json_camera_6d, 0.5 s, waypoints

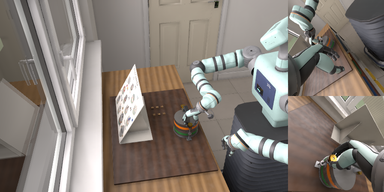R 252 153 1472, 5 79 61, -98 -9 19, 20, tips 12 23 104, 20 56 105, 6 55 105. L 394 257 1268, 4 79 61, 23 59 -78, 30, tips 13 -18 105, 20 -60 105, 5 -61 105. Base. Camera 1954, -4 -79 -61
{"right": {"position": [0.252, 0.153, 1.472], "rotation": [-0.199, 0.607, -0.769, -0.979, -0.086, 0.185], "gripper": 0.020, "thumb": [0.012, 0.023, 0.104], "index": [0.020, 0.056, 0.105], "middle": [0.006, 0.055, 0.105]}, "left": {"position": [0.394, 0.257, 1.268], "rotation": [0.973, -0.169, 0.156, 0.227, 0.586, -0.778], "gripper": 0.030, "thumb": [0.013, -0.018, 0.105], "index": [0.020, -0.060, 0.105], "middle": [0.005, -0.061, 0.105]}, "base": [0.000, 0.000, 0.000]}

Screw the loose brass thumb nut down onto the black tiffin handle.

{"right": {"position": [0.251, 0.153, 1.472], "rotation": [0.716, 0.396, -0.575, -0.697, 0.463, -0.548], "gripper": 0.025, "thumb": [0.012, 0.021, 0.104], "index": [0.020, 0.059, 0.104], "middle": [0.006, 0.058, 0.105]}, "left": {"position": [0.394, 0.257, 1.268], "rotation": [0.973, -0.170, 0.156, 0.227, 0.585, -0.779], "gripper": 0.030, "thumb": [0.013, -0.018, 0.105], "index": [0.020, -0.060, 0.105], "middle": [0.005, -0.061, 0.105]}, "base": [0.000, 0.000, 0.000]}
